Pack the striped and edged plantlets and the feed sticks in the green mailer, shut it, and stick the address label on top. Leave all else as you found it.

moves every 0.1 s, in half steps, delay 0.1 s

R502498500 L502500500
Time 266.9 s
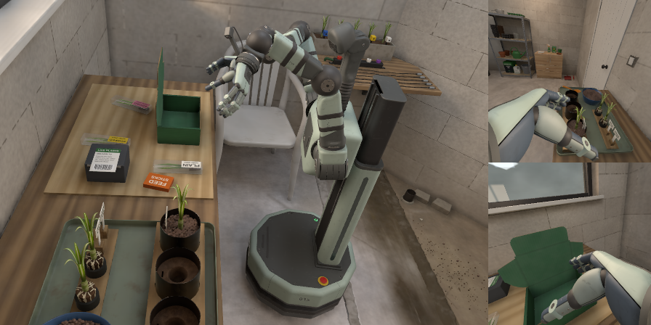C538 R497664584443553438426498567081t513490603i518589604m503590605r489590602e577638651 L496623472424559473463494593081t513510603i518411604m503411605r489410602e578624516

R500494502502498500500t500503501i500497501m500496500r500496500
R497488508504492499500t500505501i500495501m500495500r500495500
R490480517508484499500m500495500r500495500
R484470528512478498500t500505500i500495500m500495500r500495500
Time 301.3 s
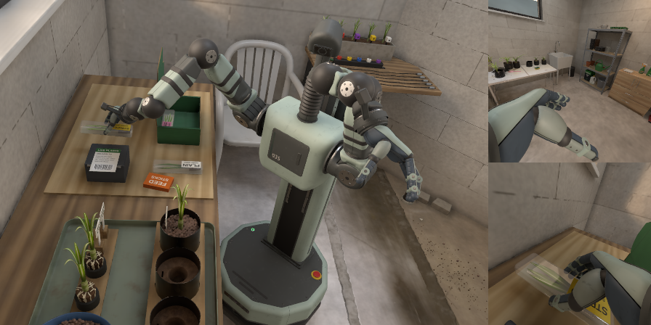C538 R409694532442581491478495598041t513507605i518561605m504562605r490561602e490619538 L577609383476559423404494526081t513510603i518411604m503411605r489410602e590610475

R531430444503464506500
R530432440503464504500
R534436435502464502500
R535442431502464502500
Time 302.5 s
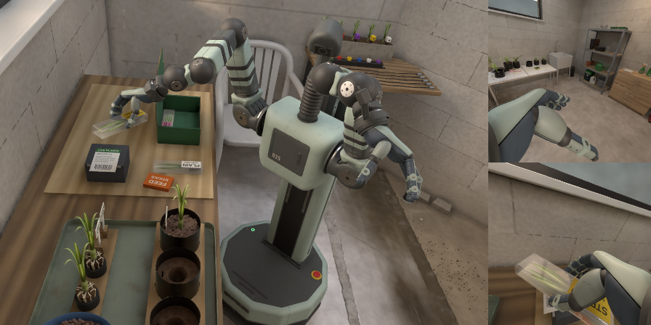C538 R433658486465582454415494553041t513507605i518561605m504562605r490561602e505610551 L577609383476559423404494526081t513510603i518411604m503411605r489410602e590609475

R556438452501464494500e489502511
R558434462501466494500e495500507
R557432470503466494500e500500502
R548440478503470496500e504500497
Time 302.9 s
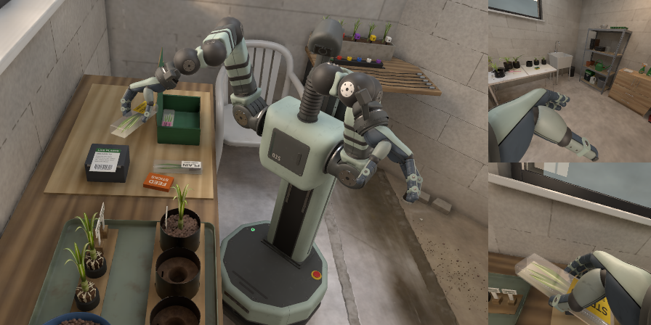C538 R447643474485584448403498525041t513507605i518561605m504562605r490561602e503611554 L577609383476559423404494526081t513510603i518411604m503411605r489410602e590609475

R534456485502480498500e505498493
R521474491500488498500t501510499m500498499r500497499e503500494
R510488497t501512499i499493499e501500496
Rt501510499i499494499e500500498
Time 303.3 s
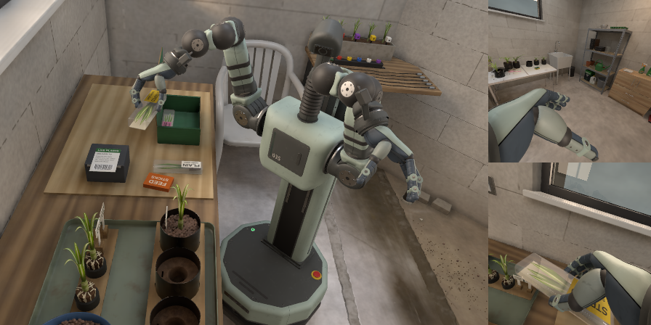C538 R454634471494585447401500511041t513507605i518561605m504562605r490561602e504610553 L577609383476559423404494526081t513510603i518411604m503411605r489410602e590610475

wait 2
Rm500499500
hold
R503500504
hold
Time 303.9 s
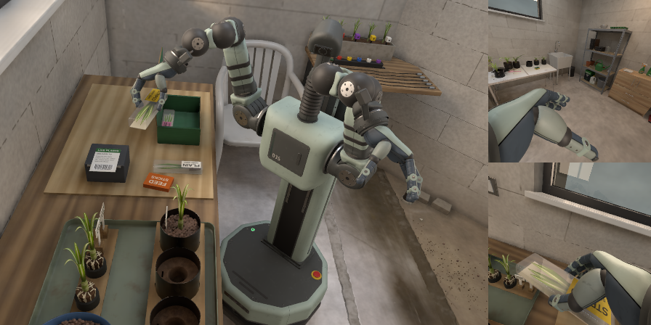C538 R454634471494585447401500511041t514508604i517561605m503562605r489560602e504610554 L577609383476559423404494526081t513510603i518411604m503411605r489410602e590610475

Rt499510500
hold
hold
B499499497
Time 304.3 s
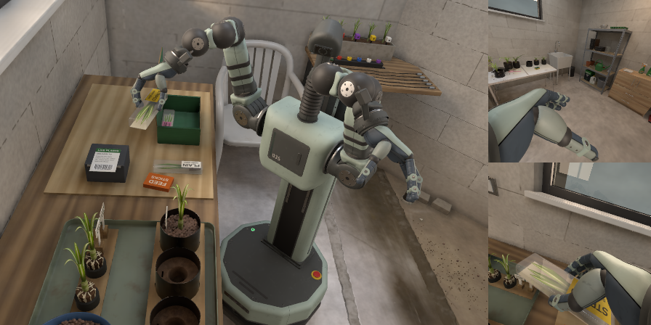C538 R454634471494585447401500512041t513507605i517561605m503562605r489560602e504610554 L577609383476559423404494526081t513510603i518411604m503411605r489410602e590610475

B495497490
R501498504 B489493479
B483490468
B478487457
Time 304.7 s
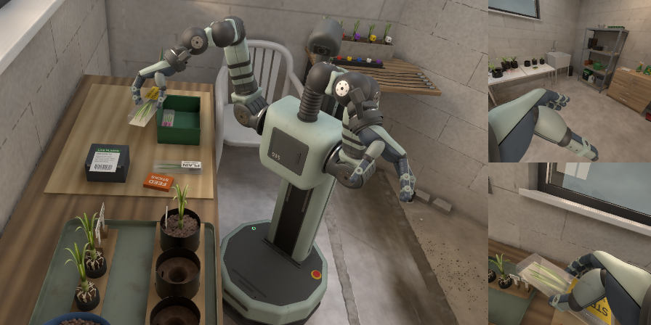C538 R452635480492585448401500516041t513507605i517561605m503562605r489560602e506610564 L571609386472560425405494530081t513510603i518411604m503411605r489410602e588609479

R501498508500500500500 B474484448
B470481441
Rt498510499i501494499 B467480435
B464479429
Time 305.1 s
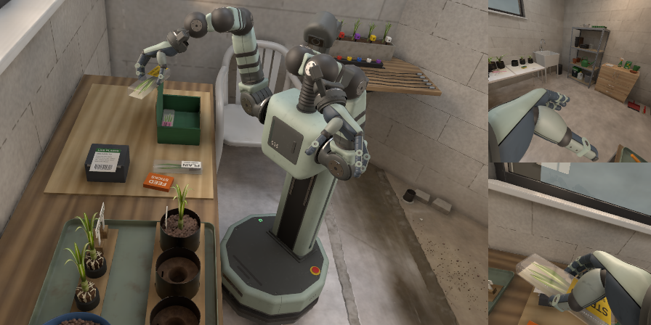C538 R447634517483585450405500532041t513507605i517561605m503562605r489560602e516610591 L549609405460560430411494546081t513510603i518411604m503411605r489410602e581610494

B462478425
B461478424
R504498501 B461478424
B461478426
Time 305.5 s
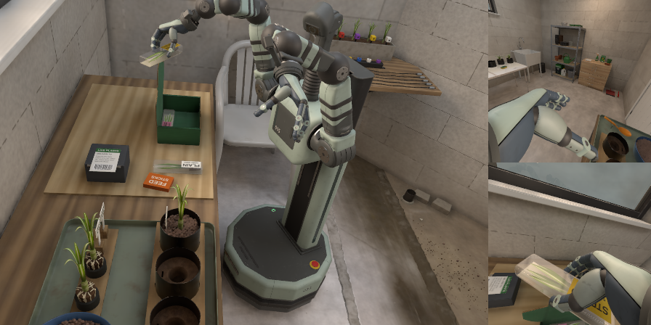C538 R450634562473585454414500551041t512507605i518561605m503562605r489561602e530610616 L527608431447559439422494563081t513510603i518411604m503411605r489410602e577610509

B463479429
B466480433
Rt501510499m500498499 B470482439
B474484448
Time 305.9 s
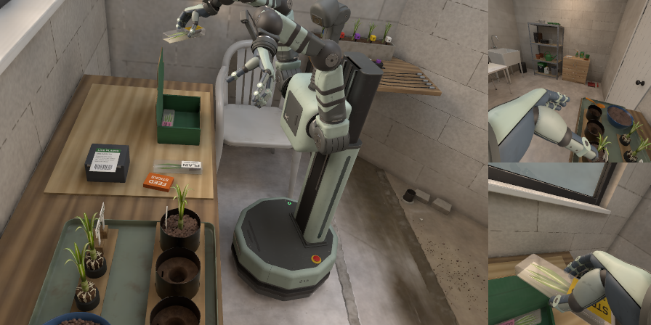C538 R466634613463585462429500570041t512507604i518561605m503562605r489561602e559610649 L509608468434559454440494580081t513510603i518411604m503411605r489410602e576610533

B478487457
B483489467
B488492477
B494496488
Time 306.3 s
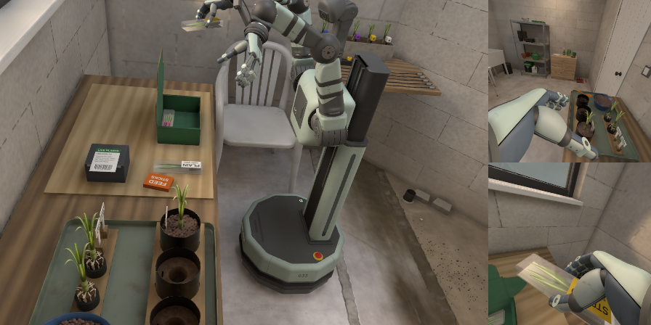C538 R478634636459585467437500578041t513507604i518561605m503561604r489561602e571610658 L504608486429559462449494586081t513510603i518411604m503411605r489410602e577610542

hold
hold
hold
hold
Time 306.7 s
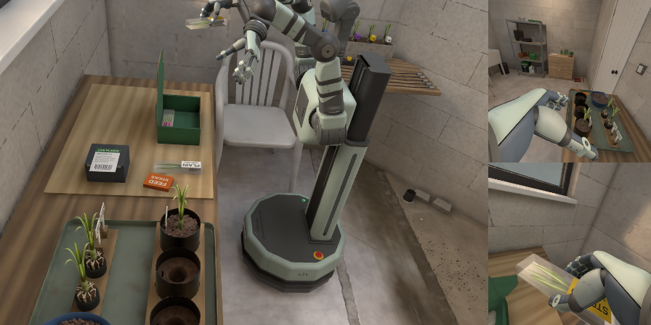C538 R479635639458585468439500579041t513507604i518561605m503561604r489561602e574610660 L502609489428560464451494587081t513510603i518411604m503411605r489410602e577610544

hold
hold
hold
hold
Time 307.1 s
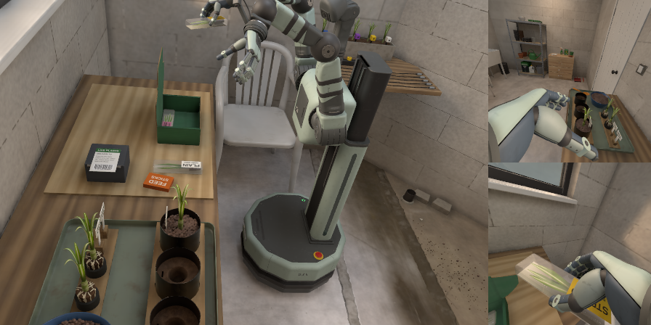C538 R480634639458585468439500579041t513507604i518561605m503561604r489561602e574610660 L503608490428559464451494587081t513510603i518411604m503411605r489410602e577610544

hold
hold
R499508490500496500500
R493522475500488498500
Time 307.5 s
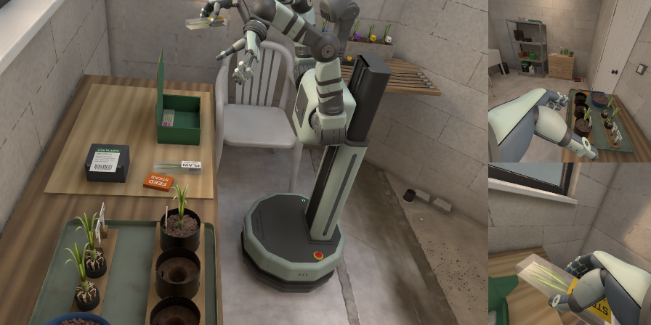C538 R480635639458585467439500579041t513507604i518561605m503561604r489561602e574610661 L503609489428559464451494587081t513510603i518411604m503411605r489410602e577610544

R484540458499480496500
R480556440499474496500
R479564432499470496500
R479566428499466496500
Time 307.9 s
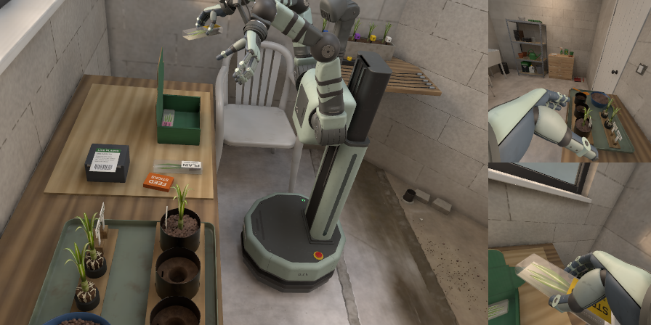C538 R476645628467586461427502568041t513507604i518561605m503561604r489560602e568613663 L503609489428559464451494587081t513510603i518411604m503411605r489410602e577610544

R482568426499466496500
R486570425499466496500
R490570427499466496500t500510500
R493570428500464498500t500511500
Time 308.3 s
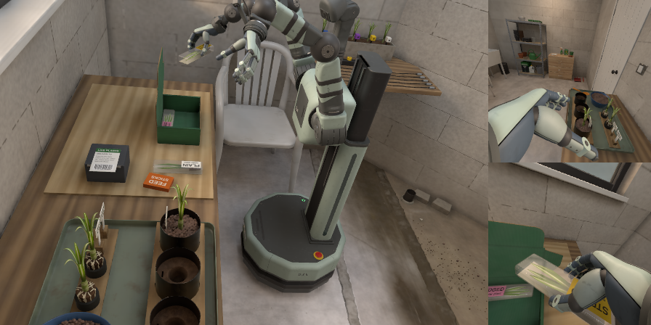C538 R473661611481587454412505547041t513507604i518561605m503561604r489560602e558617663 L503609489428559464451494587081t513510603i518411604m503411605r489410602e578610544

R497570428498464500500t501512499i499493499
R499572430498464500500t501511500i499494500
R497574434498464502500t500512499i499493499
R494574436497466506500t500513499m500497499r501498499
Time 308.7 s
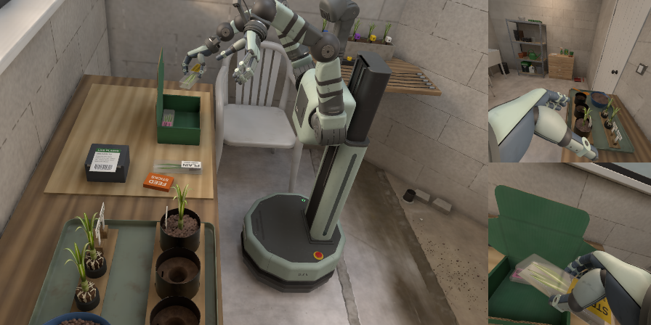C538 R472678595495587450402506520041t513508605i517561606m503561604r489560602e548624662 L503609489428559464451494587081t513510603i518411604m503411605r489410602e578610544

R492572441495468509500i500492498
R491566449495470507500
R493548465497478506500
R497530478499486504500t499510499i500495499m500499500r500499500
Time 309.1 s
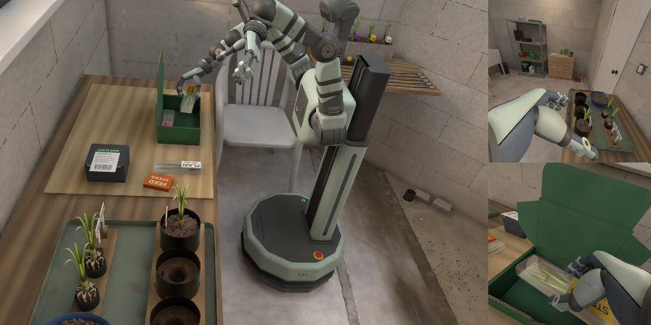C538 R470693583503585447400502497041t513508605i517561605m503561604r490560601e539632660 L503609489428559464451494587081t513510603i518411604m503411605r489410602e578610544

R501512490
hold
Ri500494499
hold
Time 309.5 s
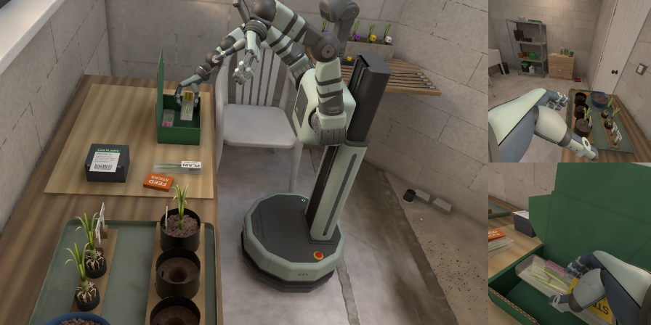C538 R470696581504585447400500492041t513508604i517561605m503562604r490561602e538633659 L503609489428559464451494587081t513510603i518411604m503411605r489410602e578609544

R500500500
R502508502
R506518501e489514506
R506534501
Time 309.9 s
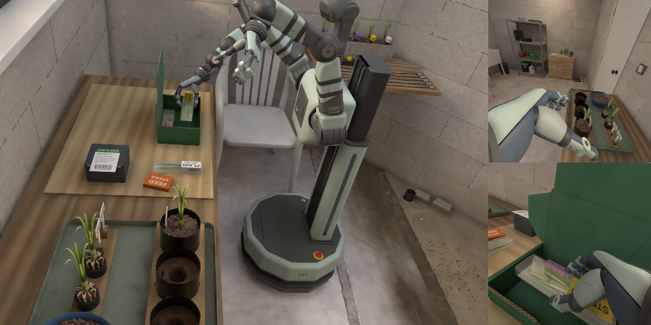C538 R470698581504585447400500493041t513508604i517561605m503562604r490561602e537634660 L503609489428559464451494587081t513510603i518411604m503411605r489410602e578609544

R506548503
R506556501
R504556501500500502500
R502548500
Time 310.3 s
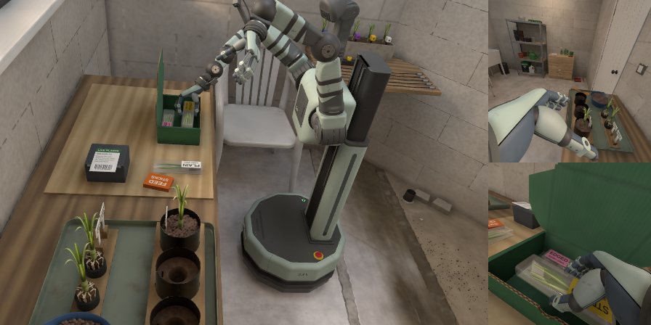C538 R471710581504585447400500492041t513508604i517561605m503562604r490561602e533639660 L503609489428559464451494587081t513510603i518411604m503411605r489410602e578609544

R502538500
R502526502
R502512500
R502504500
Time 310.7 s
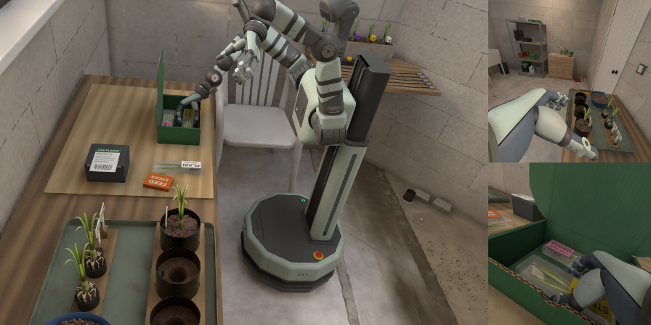C538 R471716581504585447400500492041t513508604i517561605m503562604r490561602e531642660 L503609489428559464451494587081t513510603i518411604m503411605r489410602e578609544

hold
hold
Rt501507500i500496500r500499500
Rt500502500i500498500m500499500
Rt500499500i500501500m500501500r500501500
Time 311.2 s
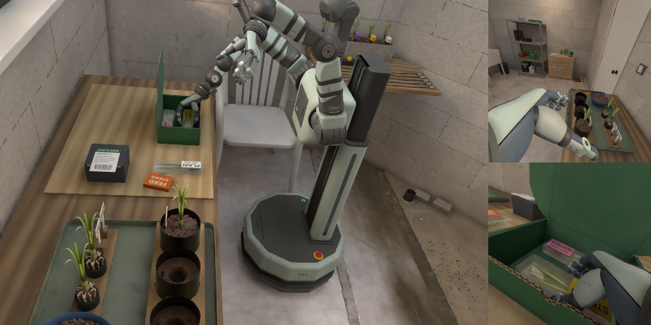C538 R471717581504585447400500492042t513507604i517562606m503562605r490561602e531642659 L503609489428559464451494587081t513510603i518411604m503411605r489410602e578609544

hold
Ri500501500m500501500r500501500
Rt500499500i500501500m500502500r500501500
Rt500497500i500503500m500503500r500503500
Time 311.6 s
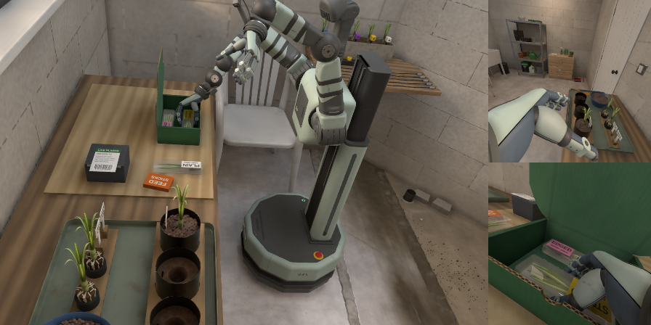C538 R471717581504585447400500492045t513506604i517563606m503563605r490562602e531642659 L503609489428559464451494587081t513510603i518411604m503411605r489410602e578609544

Rt500494499i500508499m500509500r500509500
Rt500496500i500510500m500509501r500511500
Rt500499500
Rt500502500m500503500
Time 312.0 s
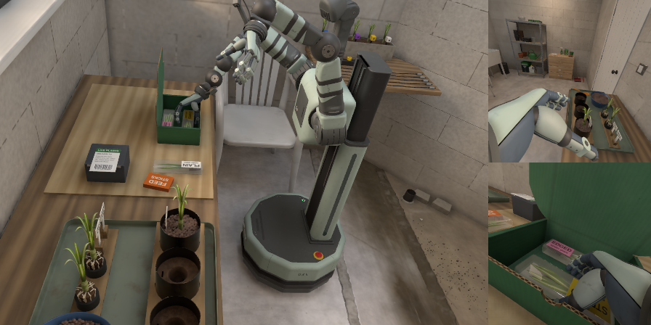C538 R471717581504585447400500493058t513501604i517572606m503572605r490571602e531642659 L503609489428559464451494587081t513510603i518411604m503411605r489410602e578609544

R502496500
R502490500t500503500
R502474502
R502456502
